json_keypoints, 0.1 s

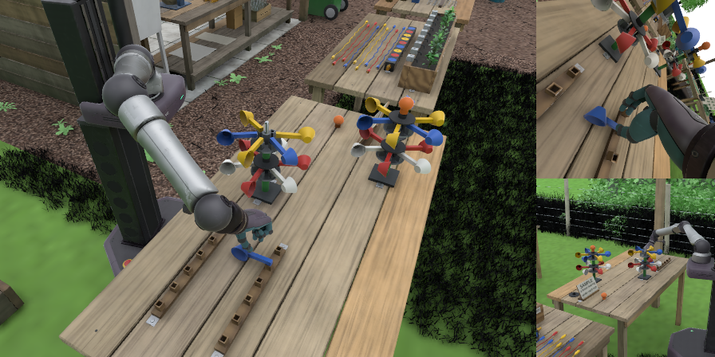R 542 -391 84, 19 -5 -98, 27 96 1, 26, tips 15 27 125, 24 67 126, 6 68 125, -10 41 66, -21 40 59. Base. Camera 695 -961 827, -15 73 -66, 97 22 2
{"arm": {"points": [519.2, -385.2, 201.6, 536.0, -412.8, 83.8, 548.5, -368.5, 84.2], "thumb": [15.1, 26.6, 124.6], "index": [23.8, 67.5, 125.6], "middle": [6.0, 67.7, 125.2], "ring": [-9.8, 40.6, 65.8], "little": [-21.0, 39.5, 59.1]}, "base": [0.0, 0.0, 0.000]}

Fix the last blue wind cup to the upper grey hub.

{"arm": {"points": [518.3, -390.4, 190.3, 537.4, -419.3, 73.1, 548.7, -374.4, 73.0], "thumb": [15.2, 26.7, 124.6], "middle": [6.0, 68.3, 124.7], "ring": [-9.8, 40.6, 65.9], "little": [-20.8, 39.6, 59.2]}, "base": [0.0, -0.1, 0.000]}
